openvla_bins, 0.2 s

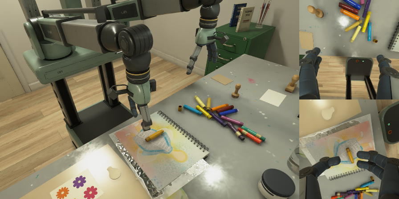R -25 64 558, 3 80 61, -34 -56 75, 33, tips 0 -27 130, 12 23 130, -12 23 130. L 206 -139 736, 3 79 61, -76 41 -50, 126, tips 0 75 145, 12 -74 147, -12 -74 147. Camera 1253, -3 -79 -61

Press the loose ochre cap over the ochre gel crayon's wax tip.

142 142 144 128 107 114 63 128 128 128 128 128 128 128 128 128 128 128 128 128 128 128 255 128 128 128 128 128 128 128 128 128
